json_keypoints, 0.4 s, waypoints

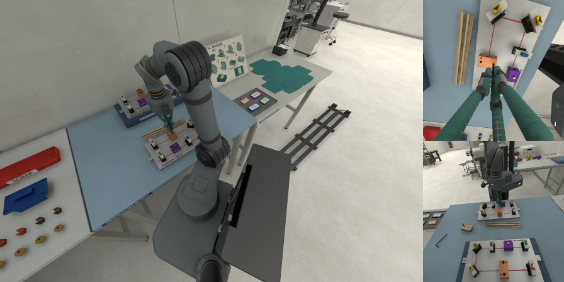R 349 -264 116, 0 0 -100, -91 -42 0, 8. Base. Camera -33 101 666, 22 -54 -81, -93 -38 0
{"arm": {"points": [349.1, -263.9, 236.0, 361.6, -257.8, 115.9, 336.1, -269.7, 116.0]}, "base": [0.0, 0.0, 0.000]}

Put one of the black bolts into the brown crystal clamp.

{"arm": {"points": [349.4, -263.9, 225.8, 358.2, -259.4, 105.8, 340.0, -267.9, 105.8]}}
